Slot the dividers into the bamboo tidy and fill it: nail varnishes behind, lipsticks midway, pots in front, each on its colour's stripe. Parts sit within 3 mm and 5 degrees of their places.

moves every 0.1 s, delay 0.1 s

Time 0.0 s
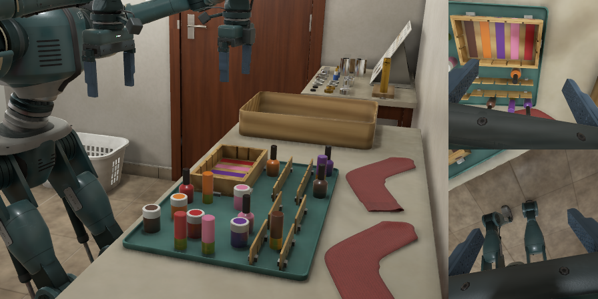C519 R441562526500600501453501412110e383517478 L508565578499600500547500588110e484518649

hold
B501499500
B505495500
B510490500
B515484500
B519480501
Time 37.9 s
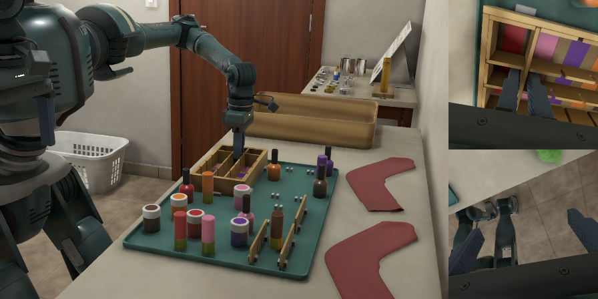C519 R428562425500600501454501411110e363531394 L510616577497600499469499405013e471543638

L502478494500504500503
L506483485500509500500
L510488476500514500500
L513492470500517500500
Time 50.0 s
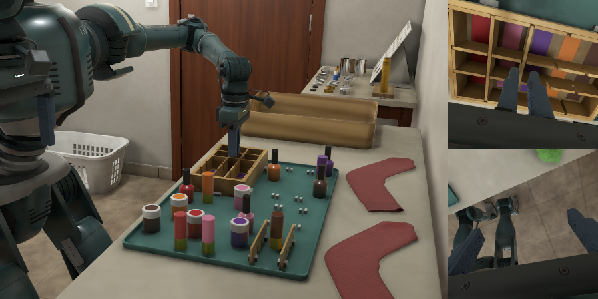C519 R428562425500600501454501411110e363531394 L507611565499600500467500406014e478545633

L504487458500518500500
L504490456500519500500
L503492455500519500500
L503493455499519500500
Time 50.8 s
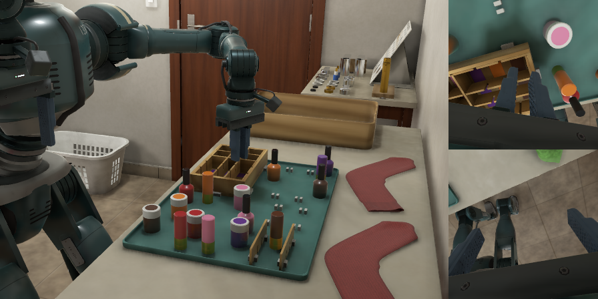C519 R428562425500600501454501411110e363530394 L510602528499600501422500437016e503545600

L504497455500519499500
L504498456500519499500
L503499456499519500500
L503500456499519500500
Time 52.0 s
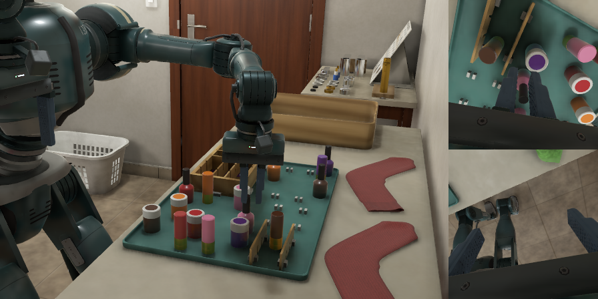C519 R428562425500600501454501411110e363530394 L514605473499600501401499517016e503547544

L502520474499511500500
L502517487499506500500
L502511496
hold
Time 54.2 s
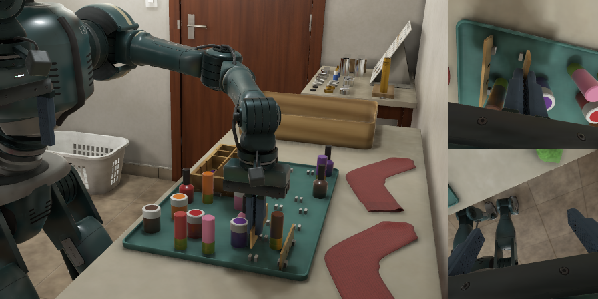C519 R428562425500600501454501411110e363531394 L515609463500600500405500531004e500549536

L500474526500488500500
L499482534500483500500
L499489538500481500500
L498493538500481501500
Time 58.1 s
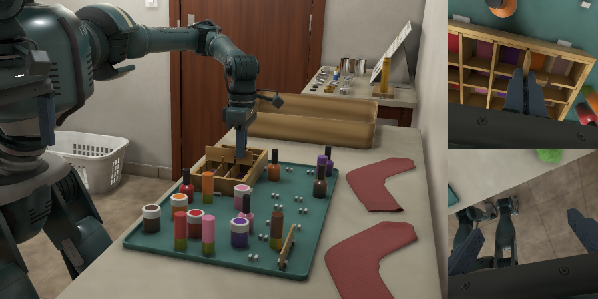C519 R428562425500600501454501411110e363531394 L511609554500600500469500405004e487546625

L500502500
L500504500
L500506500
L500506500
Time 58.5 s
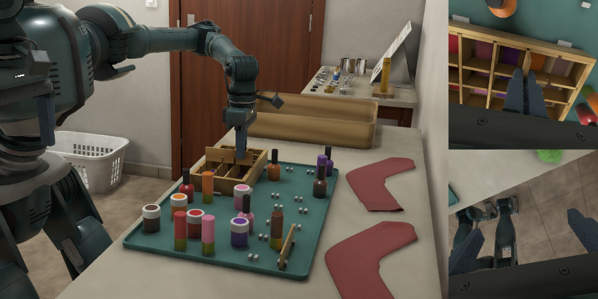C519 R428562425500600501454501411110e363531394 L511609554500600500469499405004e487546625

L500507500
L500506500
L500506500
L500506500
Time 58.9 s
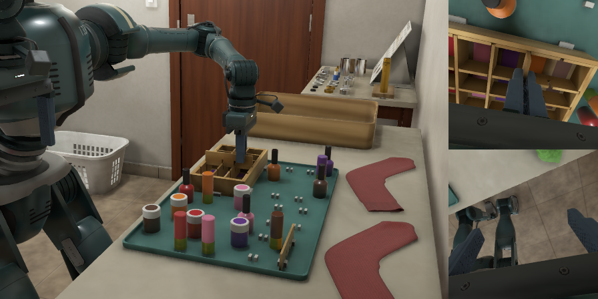C519 R428562425500600501454501411110e363531394 L511612554499600500469499405004e487547624

L500506500
L500506500
L500506500
L500506501
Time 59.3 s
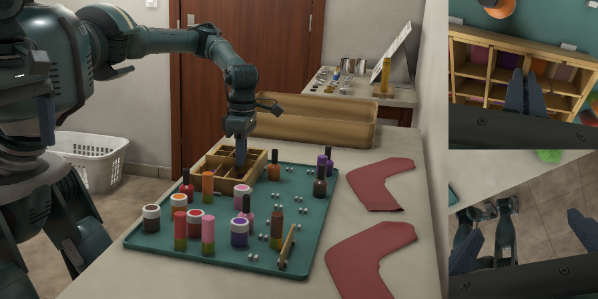C519 R428562425500600501454501411110e363531394 L511615553499600499469499405004e487548624

L500506501
L500506500
L500506500
L500506500
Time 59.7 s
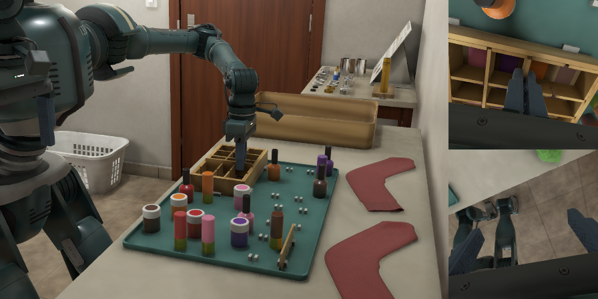C519 R428562425500600501454501411110e363531394 L511617553500600499469499405004e488548624

hold
hold
hold
L500500501500500500510
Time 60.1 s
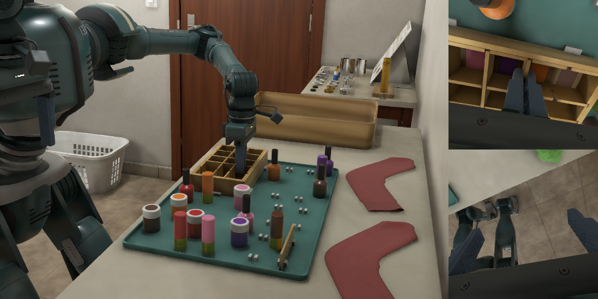C519 R428562425500600501454501411110e363531394 L511619553499600499469499405004e488548624

hold
L500500500
hold
hold
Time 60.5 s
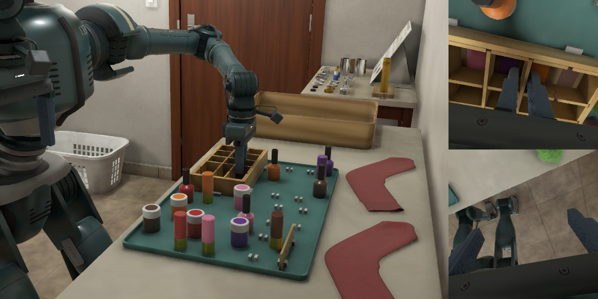C519 R428562425500600501454501411110e363531394 L511619554499600499469499405014e488548624

hold
hold
hold
hold
hold
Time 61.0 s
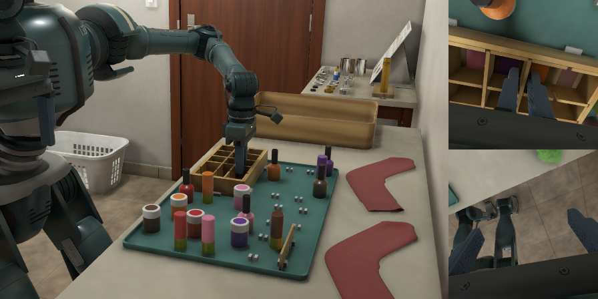C519 R428562425500600501454501411110e363531394 L511619554499600499469499405014e488548624

L500492500
L500484499
L501479497500502500500e501493500
L502479492500504500503e505491496
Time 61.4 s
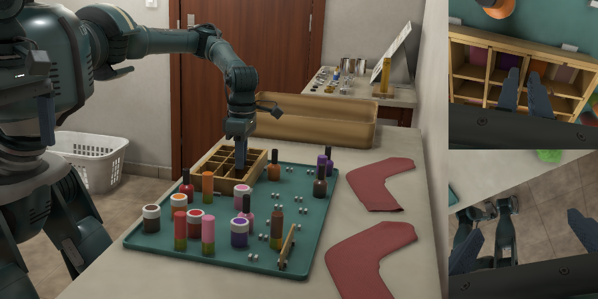C519 R428562425500600501454501411110e363531394 L511614553499600499469499405014e487548624

L503482480500510500500e513494486
L505486468500515500500e520500476
L507489461500518500500e524502467
L507491459500519500500e524499463
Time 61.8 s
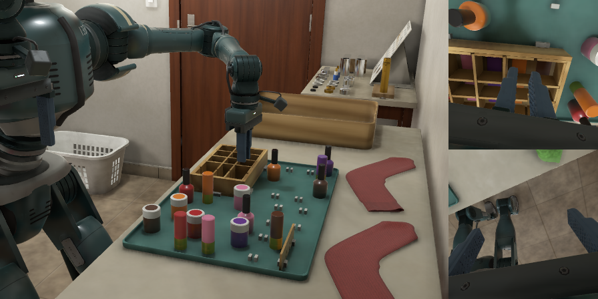C519 R428562425500600501454501411110e363531394 L513607542499600499451499413017e495546615

L507491458500520499500e522500461
L507492458500520499500e519501462
L507493459500519500500e517498460
L508494459500519500500e514499462
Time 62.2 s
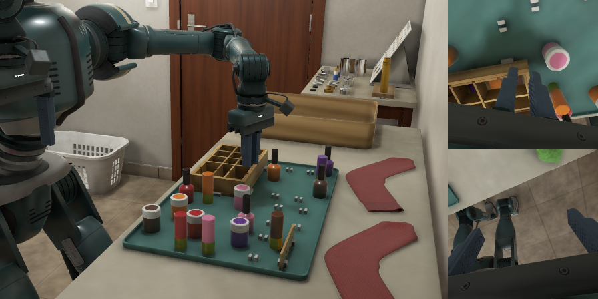C519 R428562425500600501454501411110e363530394 L516603524500600500428499431017e503545598

L507495459500520499500e512499460
L507495459500520499500
L507496459500520500500
L507496458500519500500
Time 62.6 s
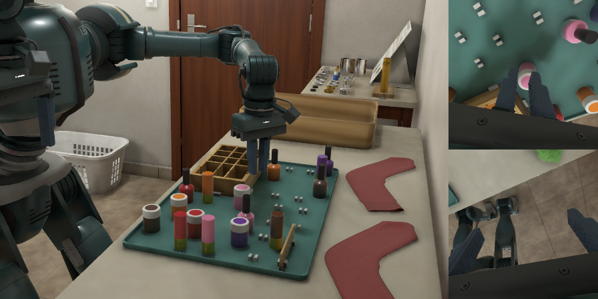C519 R428562425500600501454501411110e363531394 L519601507500600500411500454017e508545581

L507497458500519500500
L508498459500520499500
L508499459500520499500
L507500459500520499500
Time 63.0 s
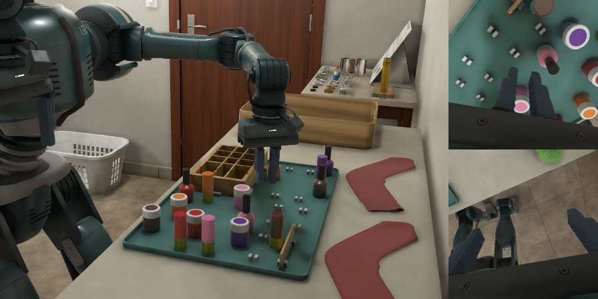C519 R428562425500600501454501411110e363531394 L523601490500600501402500481017e508545563

L507501459500520500500
L507503459500520500500
L508506459500519500500
L507510459500519499500
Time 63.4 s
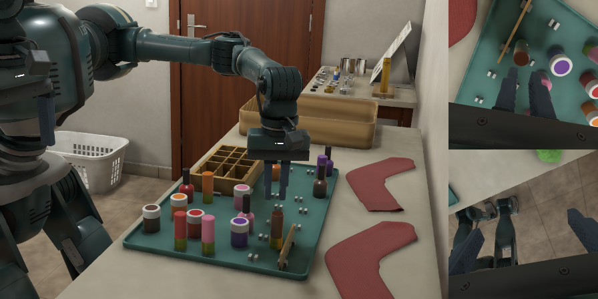C519 R428562425500600501454501411110e363531394 L526602472499600501400499509017e503545543

L507516462500518499500
L506522468500516500500
L504524481500510500500
L502520492
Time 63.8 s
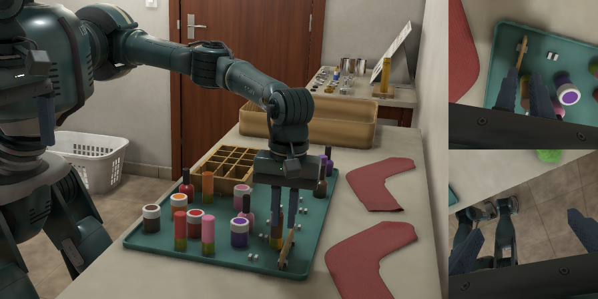C519 R428562425500600501454501411110e363531394 L528608460499600502405498530017e494547527

L502512499
hold
hold
L500500500
hold
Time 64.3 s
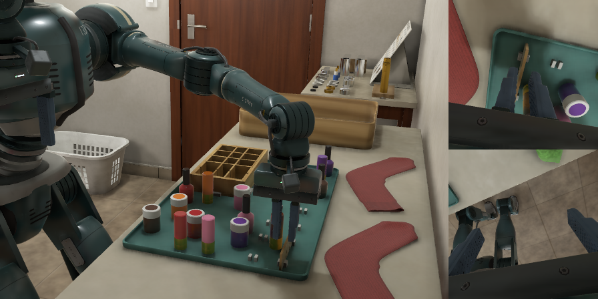C519 R428562425500600501454501411110e363531394 L528612459500600501405499531017e491550523

hold
L500505499
L501510499
L501518500
L500522500500500500484
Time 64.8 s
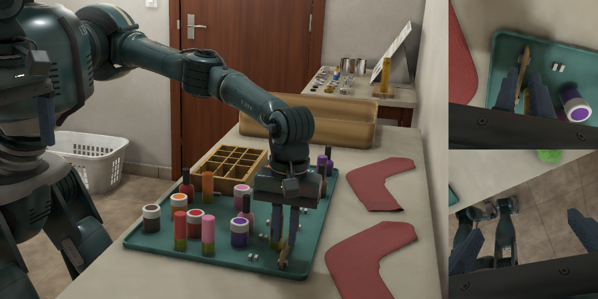C519 R428562425500600501454501411110e363531394 L528616459499600501405499531017e489552522

L500517500
L500508500
hold
hold
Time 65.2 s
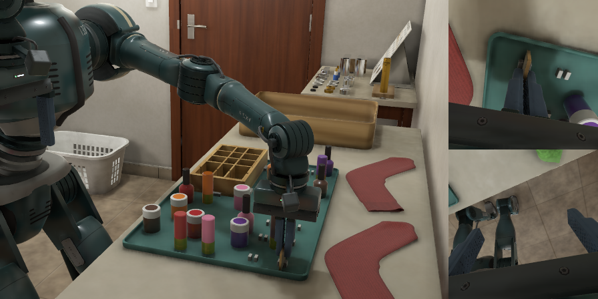C519 R428562425500600501454501411110e363531394 L528621459499600501405499531003e488554520

hold
hold
hold
L500494500
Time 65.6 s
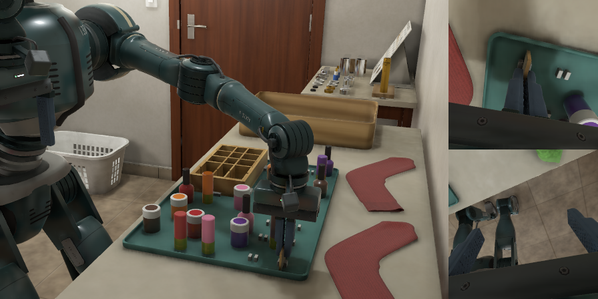C519 R428562425500600501454501411110e363531394 L528621459499600501405499531003e488554520

L500484500
L500467500
L500455500
L499454502500499500500
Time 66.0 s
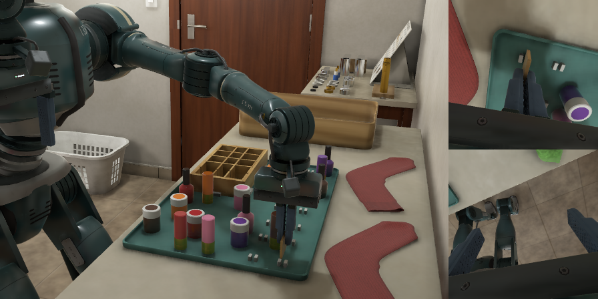C519 R428562425500600501454501411110e363531394 L528609459500600501405499531003e491548523

L498463507500496500500
L496474517500491500500
L494482527500486500500
L492490535500482501500
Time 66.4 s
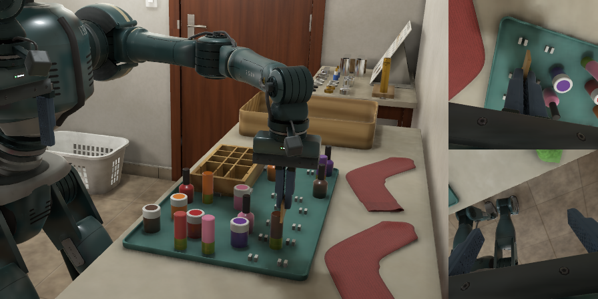C519 R428562424500600501454501411110e363531394 L527597464500600501403500523003e496543530

L491494537500480501500
L490498537500480501500
L490500537500480500500
L491501537500480501500
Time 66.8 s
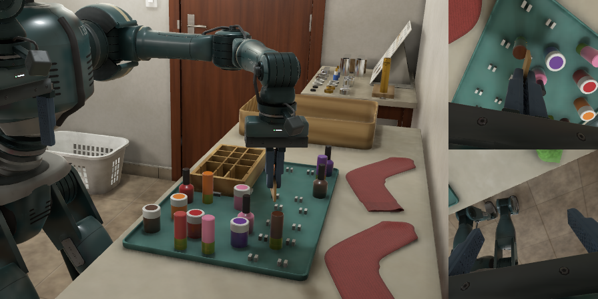C519 R428562425500600501454501411110e363531394 L523595481500600501400500491003e506542554

L491502537500480501500
L491503537500480501500
L491503537500480500500
L491504537500480501500
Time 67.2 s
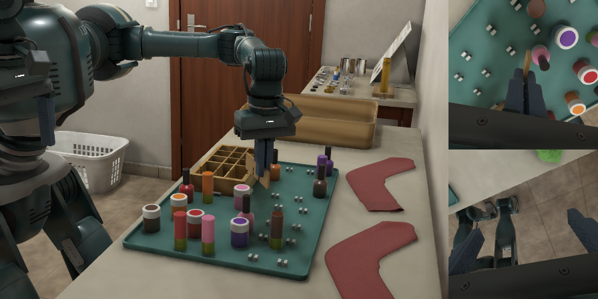C519 R428562425500600501454501411110e363531394 L519596496500600500407500463003e508543571

L491505537501480501500
L491505536501480501500
L491505536500481500500
L491505537500481500500
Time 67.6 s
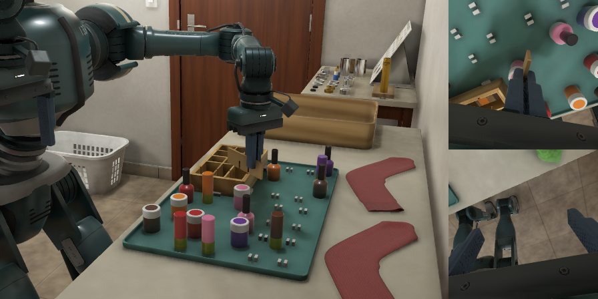C519 R428562425500600501454501411110e363531394 L515598512500600500421500438003e507544586

L492506537500480501500
L492507536500480501500
L491508536500480500500
L491508537501480500500
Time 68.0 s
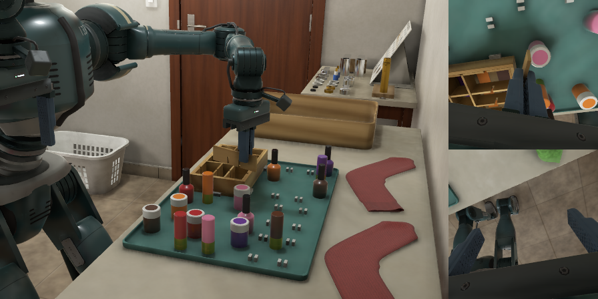C519 R428562425500600501454501411110e363531394 L512601527499600500442500418003e502545602

L492509537501481501500
L493510533500483501500
L493511528500485500500
L495512518500490500500
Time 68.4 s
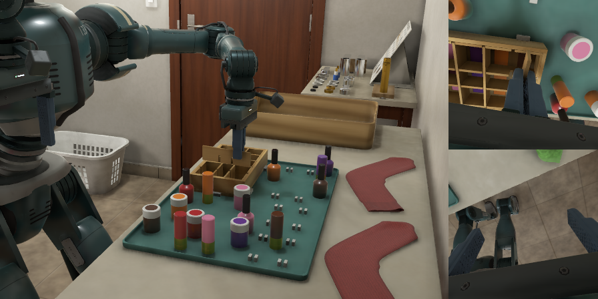C519 R428562425500600501454501411110e363531394 L509604540499600500463500407003e497546612

L498512509501495500500
L500508502
hold
L500501500
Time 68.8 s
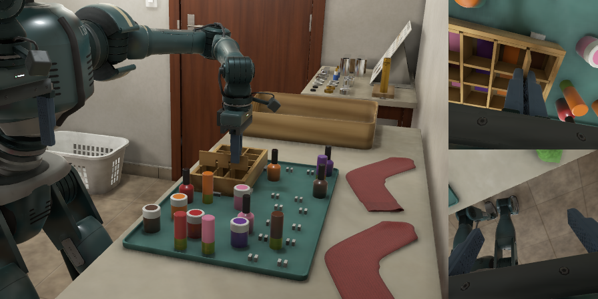C519 R428562425500600501454501411110e363531394 L508608543499600501469500405003e494547616

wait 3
L500501500
hold
L500501500
hold
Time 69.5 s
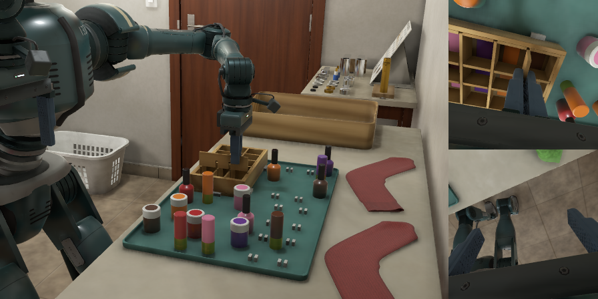C519 R428562425500600501454501411110e363531394 L508609543499600501469501405003e494547616

hold
L500502500
L500504500
L500506500e501498498
L500506500
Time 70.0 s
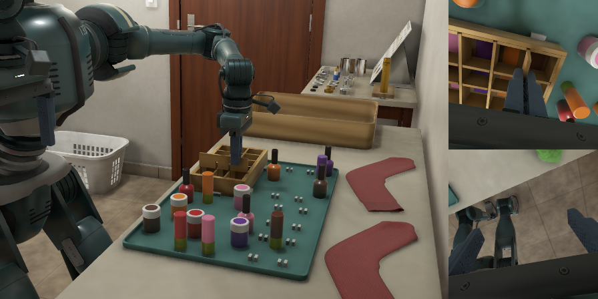C519 R428562425500600501454501411110e363531394 L508609543499600501469501405003e494547616

L500506500
L500506500
L500506500
L500506500
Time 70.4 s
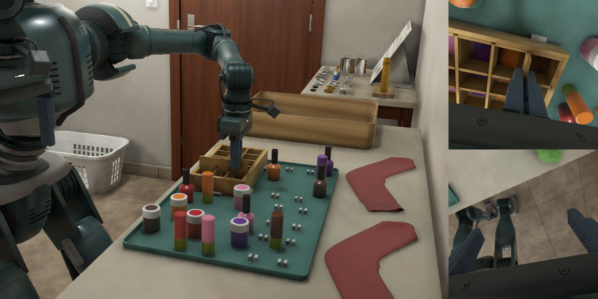C519 R428562425500600501454501411110e363530394 L508612543499600501469501405003e494547616

L500506500
L500506500
L500506500
L500506500
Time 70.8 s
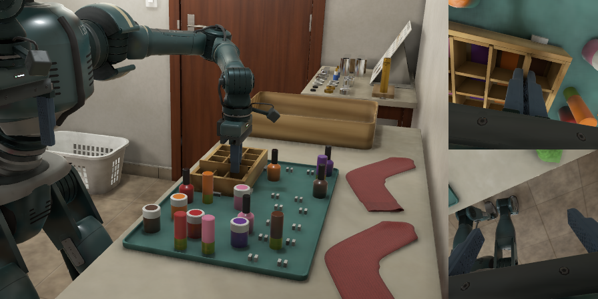C519 R428562425500600501454501411110e363530394 L508614543499600501469500405003e494548616

L500506500
L500506500
L500506500
L500505500
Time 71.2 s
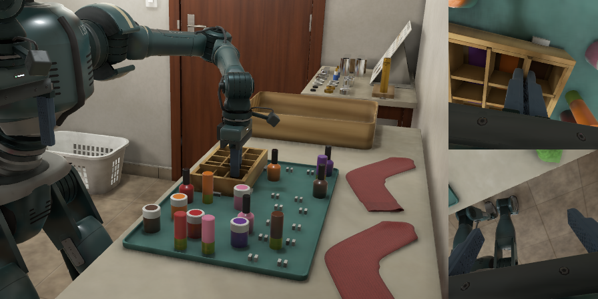C519 R428562425500600501454501411110e363530394 L508617543499600501469500405003e494549615

L500504500
hold
hold
L500501500500500500510
